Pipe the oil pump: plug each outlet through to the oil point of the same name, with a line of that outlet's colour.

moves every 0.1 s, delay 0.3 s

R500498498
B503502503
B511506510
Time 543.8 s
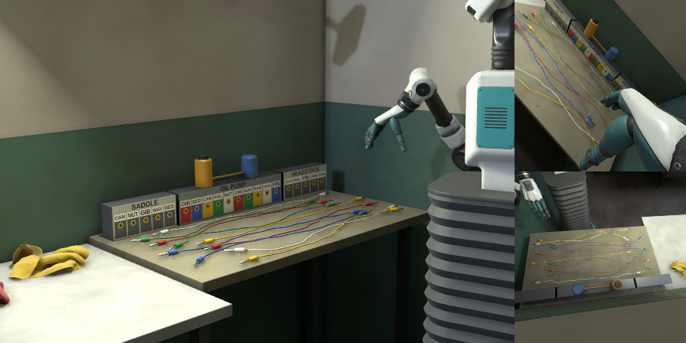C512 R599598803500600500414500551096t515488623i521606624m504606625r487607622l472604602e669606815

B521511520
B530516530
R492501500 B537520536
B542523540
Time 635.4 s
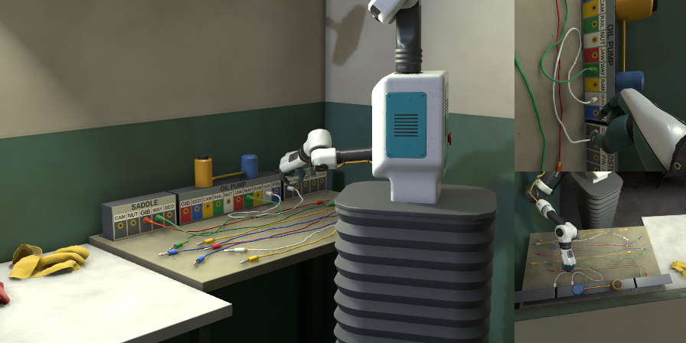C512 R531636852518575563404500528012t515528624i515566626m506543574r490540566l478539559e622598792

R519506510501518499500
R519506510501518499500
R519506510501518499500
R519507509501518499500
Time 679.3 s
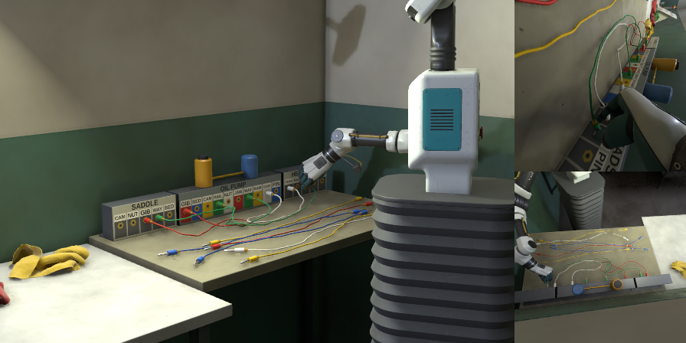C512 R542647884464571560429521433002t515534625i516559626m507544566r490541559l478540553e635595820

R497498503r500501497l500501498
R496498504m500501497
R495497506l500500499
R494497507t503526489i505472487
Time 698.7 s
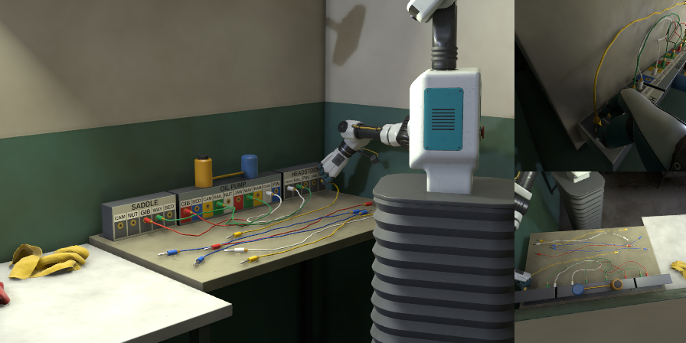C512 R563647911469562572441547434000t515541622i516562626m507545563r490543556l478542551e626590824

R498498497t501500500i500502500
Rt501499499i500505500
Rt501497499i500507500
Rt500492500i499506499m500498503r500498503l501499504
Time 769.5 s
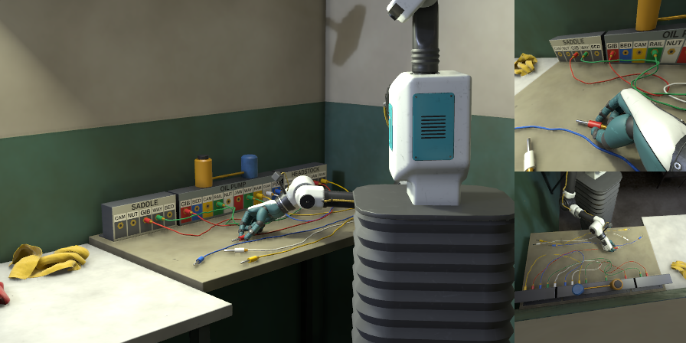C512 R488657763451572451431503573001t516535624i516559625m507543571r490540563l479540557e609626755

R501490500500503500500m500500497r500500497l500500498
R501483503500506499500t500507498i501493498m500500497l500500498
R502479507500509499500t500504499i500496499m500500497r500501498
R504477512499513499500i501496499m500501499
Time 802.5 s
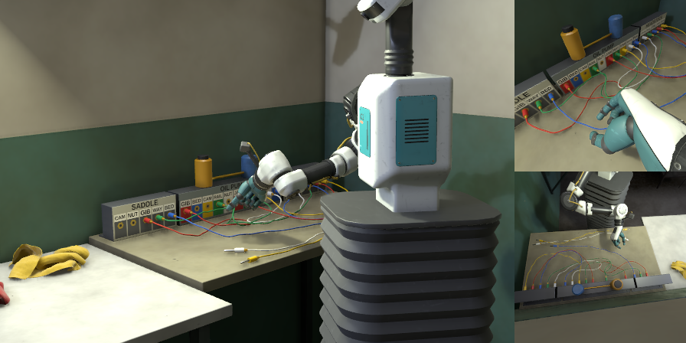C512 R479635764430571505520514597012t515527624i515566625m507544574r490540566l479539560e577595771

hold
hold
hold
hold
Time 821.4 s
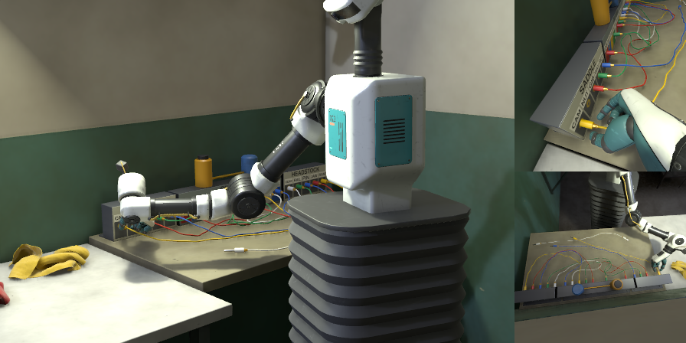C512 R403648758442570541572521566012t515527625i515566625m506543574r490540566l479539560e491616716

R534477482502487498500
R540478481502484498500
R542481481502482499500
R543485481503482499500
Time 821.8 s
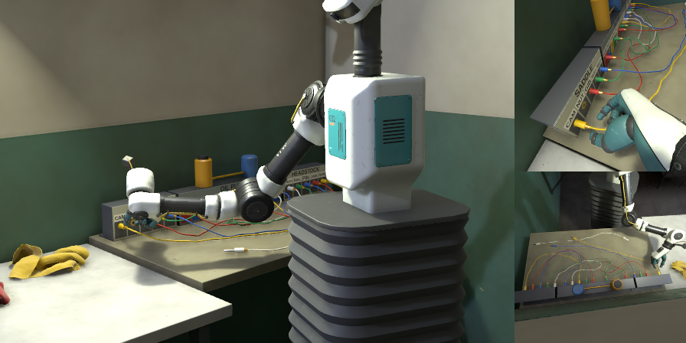C512 R408643754439570537567520572012t515527625i515566625m506543574r490540566l479539560e498620720

R543487482503482499500
R543489482503482498500
R543491483503482499500
R543494483503482499500
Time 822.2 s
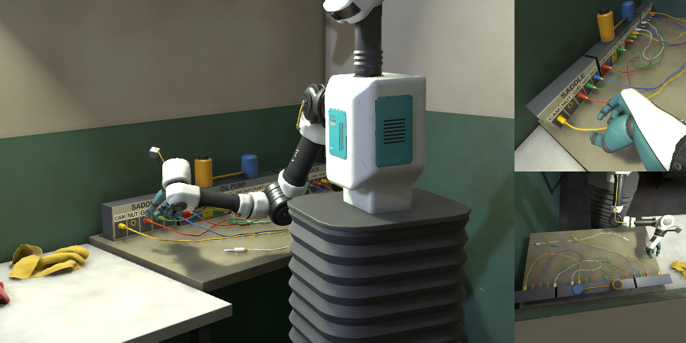C512 R428634744433571521544515589012t515527625i515566625m506543574r490540566l479539560e522625734

R543496483503482499500
R543500482503482499500
R543504482503483500500
R538508483502485500500
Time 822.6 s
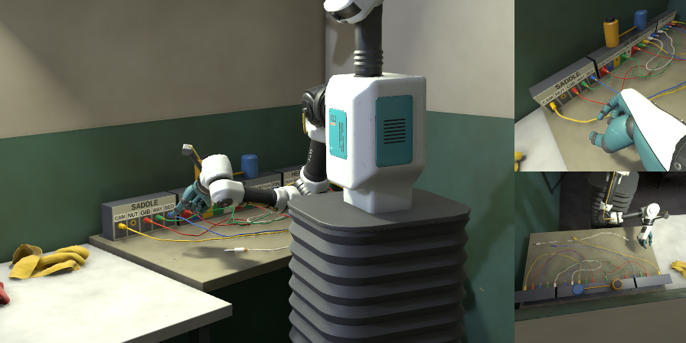C512 R446631736430571506519510598012t515527625i515566625m506543574r490540566l479539560e544620745

R529510486501489500500
R515507491501494500500
R504502496
R499500498
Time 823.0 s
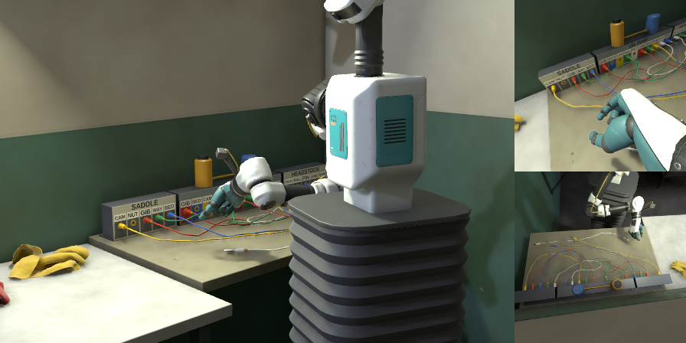C512 R464634729431572492495507600012t515527625i515566625m506543574r490540566l479539560e567615746

hold
hold
B501504492
B504512476
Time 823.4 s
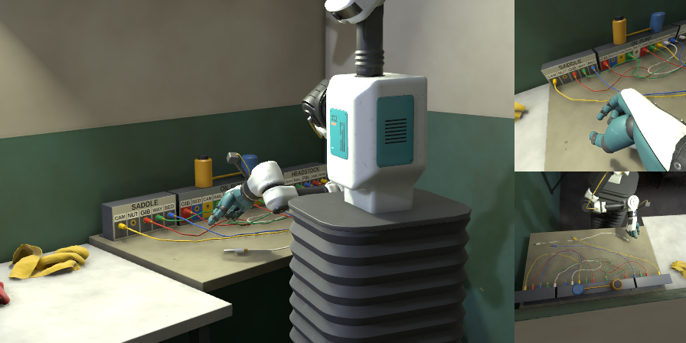C512 R466635728431572490492506599012t515527625i515566625m506543574r490540566l479539560e570615745

B507520459
B508526448
B509528444
B509526448
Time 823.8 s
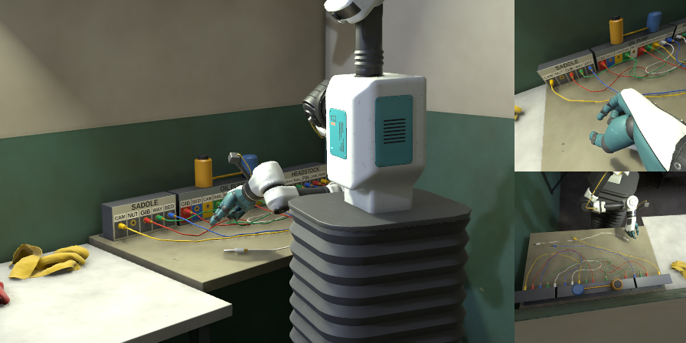C512 R470636730431572493497507600012t515527625i515566625m506543574r490540566l479539560e576615738

B506519461
B503510478
hold
hold
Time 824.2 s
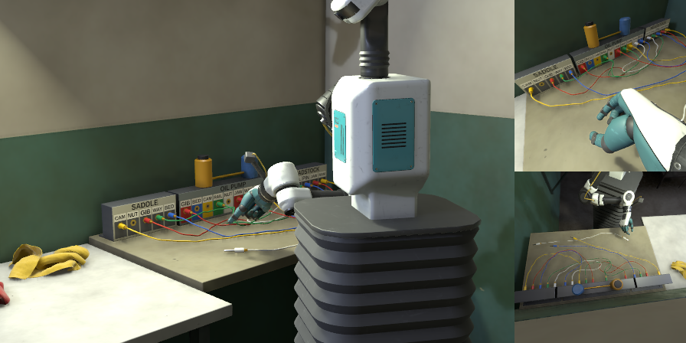C512 R483635730430572505513506599012t515527625i515566625m506543574r490540566l479539560e588614725

hold
hold
hold
hold
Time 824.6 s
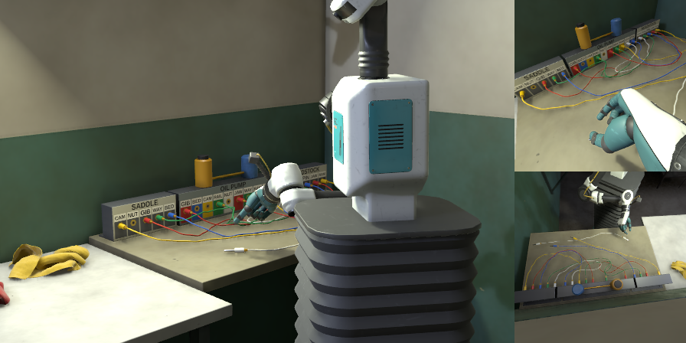C512 R485636732431572506515506599012t515527625i515566625m506543574r490540566l479539560e589614724

hold
hold
hold
hold
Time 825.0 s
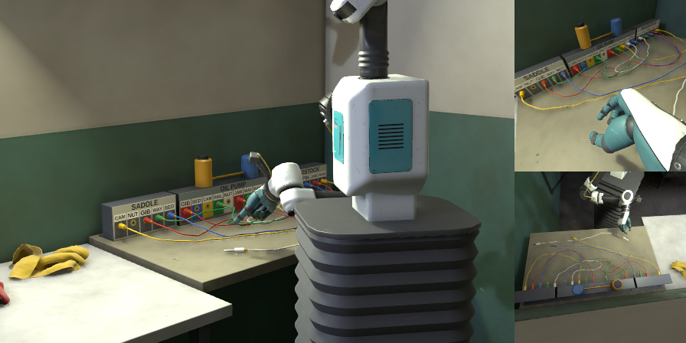C512 R485635731430572506515506599012t515527625i515566625m506543574r490540566l479539560e589615723

R505504496501497500500
R511509493501494500500
R516515492502490500500
R517518491502487500500
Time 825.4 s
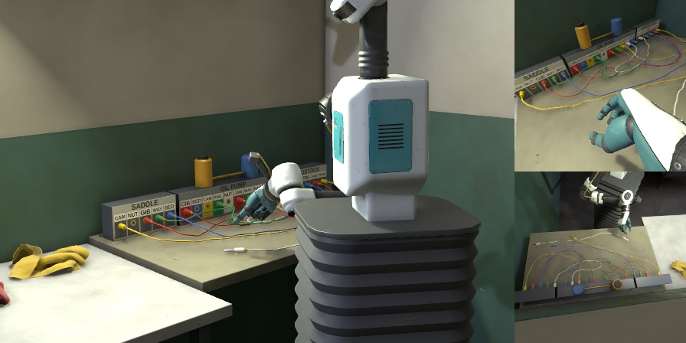C512 R485635731430572506515506599012t515527625i515566625m506543574r490540566l479539560e591613723

R514517492502487499500
R510513494501490499500
R505507496500494500500
hold
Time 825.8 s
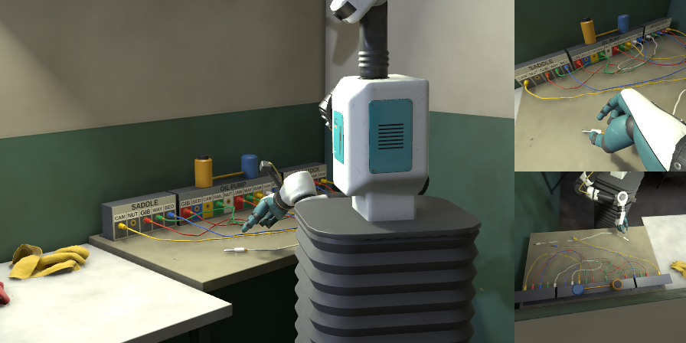C512 R492642728430572497499503600012t515527625i515566625m506543574r490540566l479539560e602602727

hold
hold
hold
hold
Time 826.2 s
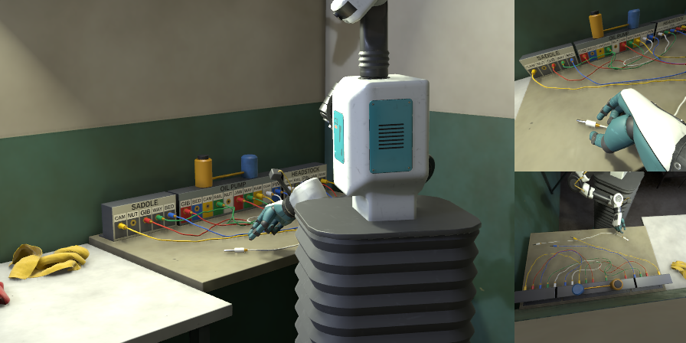C512 R494645727431572492492503600012t515527625i515566625m506543574r490540566l479539560e603598730

R497499498
R497500498501500500500
hold
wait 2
R494501502
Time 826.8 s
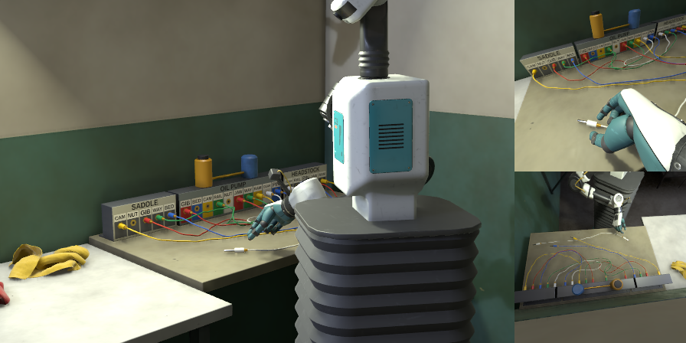C512 R493645727431572493492502600012t515527625i515566625m506543574r490540566l479539560e603599728

R489506506500501500500
R484515509
R484521510500501500500
R489521506
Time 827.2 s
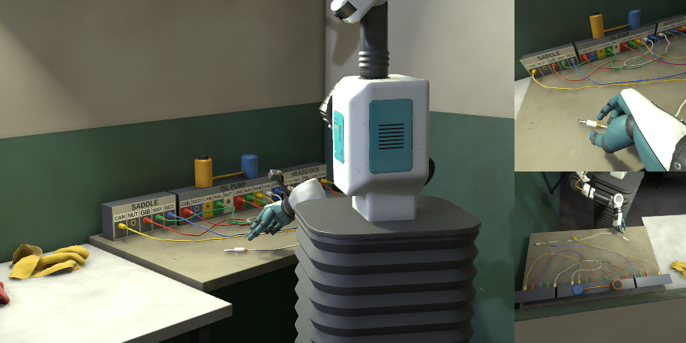C512 R492646728431572493492502600012t515527625i515566625m506543574r490540566l479539560e600600730

R494517502
R498512499
R499507499t500506500i500496500
R499504499
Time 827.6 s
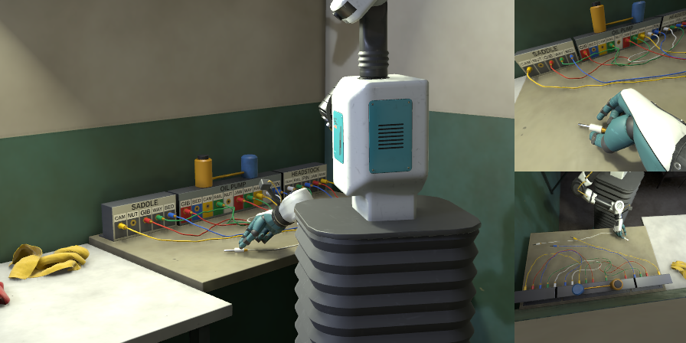C512 R487655732431572493493503600012t515527625i515566625m506543574r490540566l479539560e597606728

Rt500506500
Rt499506500i500495500
R499503499t499505500i500494500
Rt499506500
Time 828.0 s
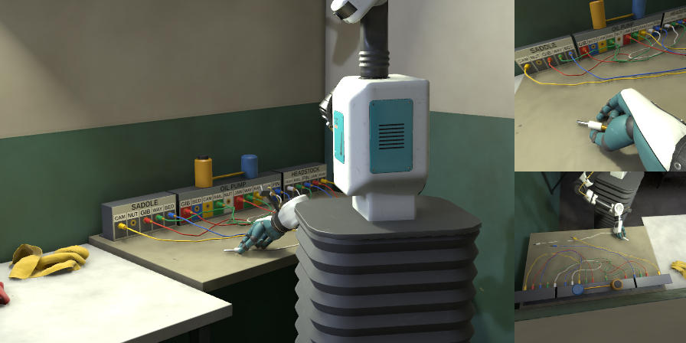C512 R486657732430571494493502600007t516532625i515565626m506543574r490540566l479539560e597607727

R499502499i500493499
Rt499504498i500495498
R499501499t500508497i501491497m500500498r500500498l500501498
Rt500513495i502487496m500500497r500500497l501500497
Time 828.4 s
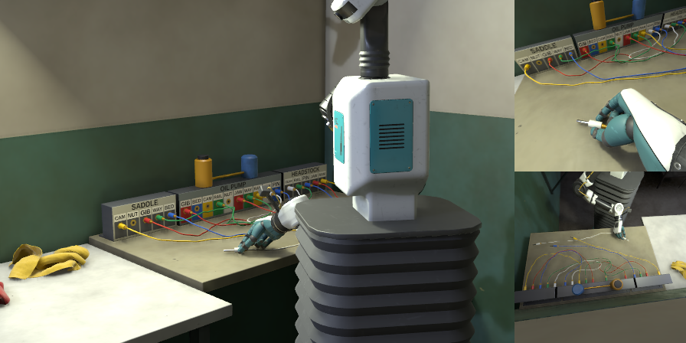C512 R486657732430571494493502600002t516535625i516562626m506543574r490540566l479539560e597607727

Rl501501497
Ri502488496m500500497r500500497l501501497
Rm500500497r500500497
Rm500500497l500500498
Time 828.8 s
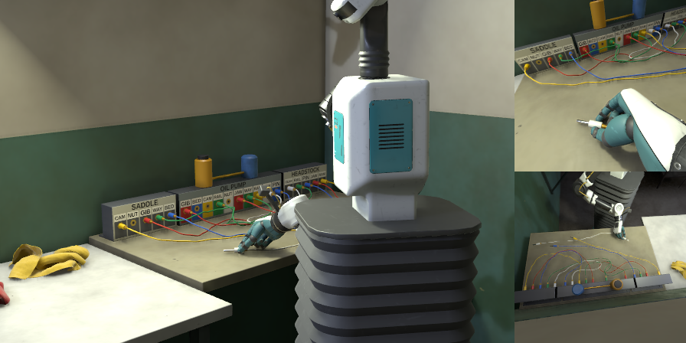C512 R486657732430571494493502600001t516536625i516560626m506544573r490540565l478539558e596606727

R499496499m500500497r500500497l500500498
R498490499499502499500
R492481500498505499500t501510497i501490497m500500497r500501497l500501498
R485474502497508500500t501507498i501493498m500500497l500501498
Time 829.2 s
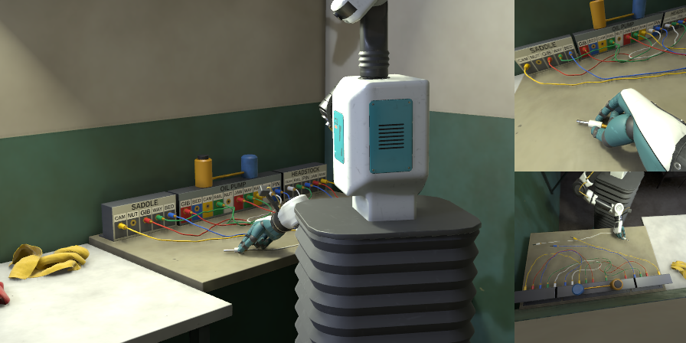C512 R486657732430572493493502600000t516537625i516560626m507544569r490540561l479540555e596606728

R473471506495512500500t501506498i500494498l500501499
R462472510494515500500m500500499r499501500
R453477512494517501500t501507498i501493498l500500501
R450483513494518501500t501509498i501492498
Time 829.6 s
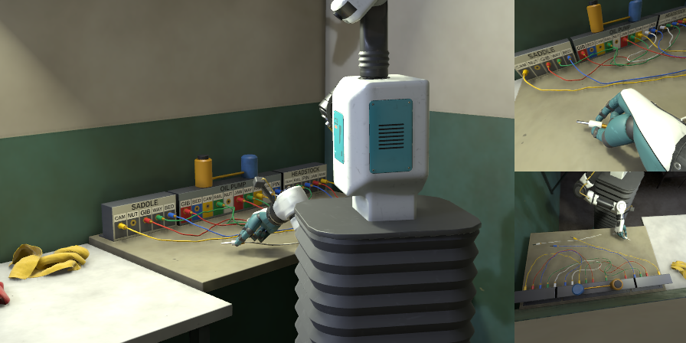C512 R482649733430572497502506600001t515536625i516560626m507544566r490541558l478541552e588609732

R450488514493517501500t501506498i501494498
R451491515494516502500t501507498i501493498m500500501
R449495516494517503500t501506498i501494498
R449498516495517503500t501507498i501493498
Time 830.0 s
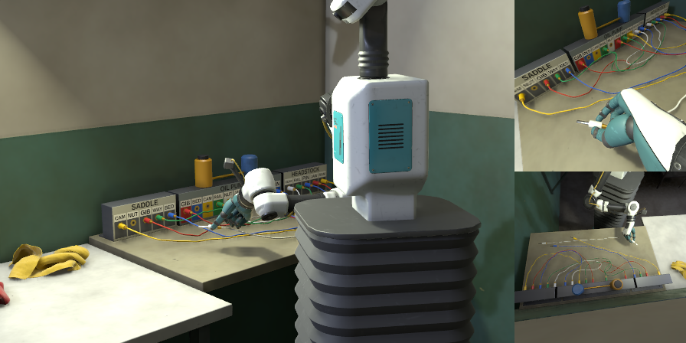C512 R463641739430571507526516595001t515537625i515561626m507544565r490542558l478541553e562622728

R451500517495516503500t501508498i501492498
R451502518495516503500t502510497i502490497m500501499r500501499l501500499
R452506519495516504500t502511497i502489497m500501498r500501498
R455509520496515504500t502511496i502488496l500501498
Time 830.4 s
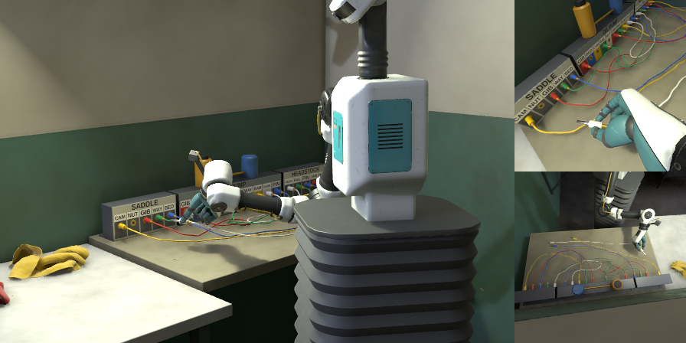C512 R441640747430570518547526584001t515536625i516561626m507544566r490542558l478541553e534626718

R463510518497512504500t502512496m500500498r500501498
R474510515498509503500
R484509511498507502500
R491506508499504502500
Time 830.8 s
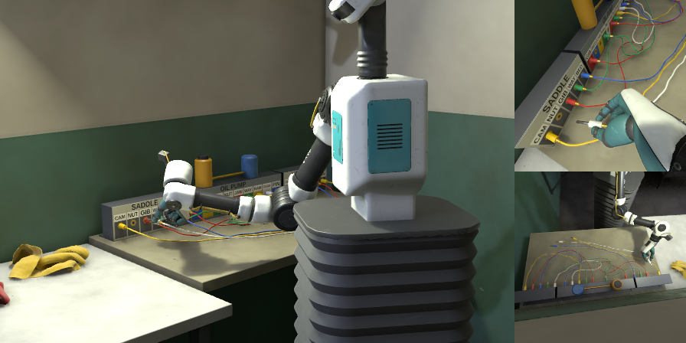C512 R421643756433568529564534569001t515537624i516560626m507545564r490542557l478542551e512621711

R497502503t501510497i501490497
R500499501t501506498i500493498
Rt501505498i500494498m500500501r500499501l501499501
Rm500500502r500499502l501499502
